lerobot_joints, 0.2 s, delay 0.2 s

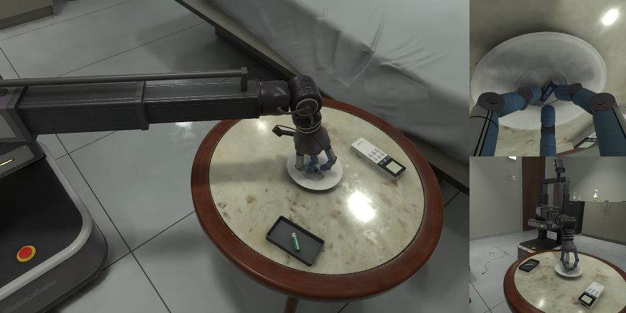R joints -54 213 213 0 -73 -27, 596 763 446, 17 24 -96, 12 96 26, 20, tips 0 -17 147, 16 9 147, -15 9 147. Torso joints 201. Camera 901 212 1151, -50 43 -75, 65 76 1
{"j1.pos": -54.5, "j2.pos": 213.0, "j3.pos": 213.0, "j4.pos": -0.2, "j5.pos": -73.0, "j6.pos": -27.3, "grip.pos": 14, "thumb_x.pos": 0.0, "thumb_y.pos": -17.4, "thumb_z.pos": 146.6, "index_x.pos": 15.6, "index_y.pos": 9.0, "index_z.pos": 146.6, "middle_x.pos": -15.5, "middle_y.pos": 9.4, "middle_z.pos": 146.5, "t1.pos": 201.2}

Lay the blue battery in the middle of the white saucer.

{"j1.pos": -54.5, "j2.pos": 213.0, "j3.pos": 213.0, "j4.pos": -0.2, "j5.pos": -73.0, "j6.pos": -27.3, "grip.pos": 14, "thumb_x.pos": 0.0, "thumb_y.pos": -18.5, "thumb_z.pos": 146.6, "index_x.pos": 15.3, "index_y.pos": 9.3, "index_z.pos": 146.8, "middle_x.pos": -16.1, "middle_y.pos": 8.7, "middle_z.pos": 146.7, "t1.pos": 208.2}
